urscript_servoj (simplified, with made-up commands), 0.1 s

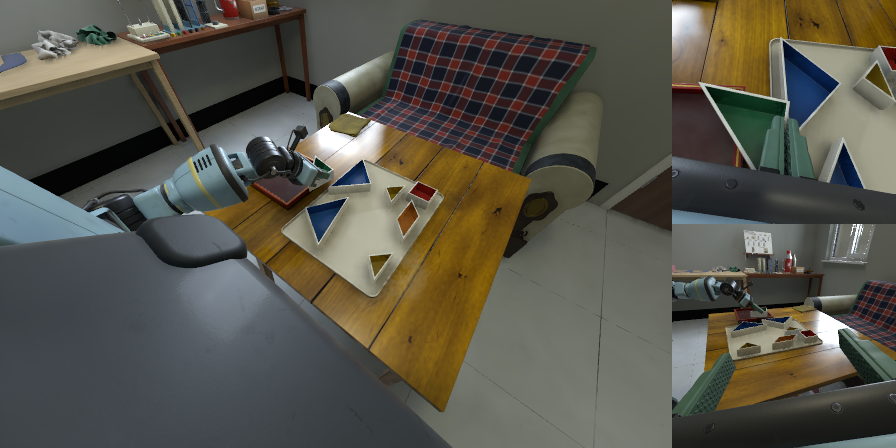R joints 44 33 23 117 112 -79 119, 469 -280 897, 36 93 -7, 91 -33 27, 110. L joints 46 57 -12 107 -132 48 14, 604 417 705, 76 -13 -63, -18 -98 -1, 3. Torso joints 252. Base. Head 40 52. Camera 218 48 1144, 47 40 -79, 64 -77 0
right: servoj([0.7648, 0.5824, 0.3964, 2.0481, 1.9583, -1.3831, 2.0737])
right: rq_move(0)
left: servoj([0.7973, 1.0014, -0.2119, 1.8589, -2.3090, 0.8378, 0.2385])
left: rq_move(249)
set_torso([0.252])
set_base([0.000, 0.000, 0.0000])
set_head([0.6977, 0.9083])

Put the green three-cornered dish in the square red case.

left: servoj([0.8055, 0.9874, -0.1763, 1.7830, -2.3796, 0.8526, 0.2959])
left: rq_move(255)
set_base([0.000, 0.000, -0.0001])
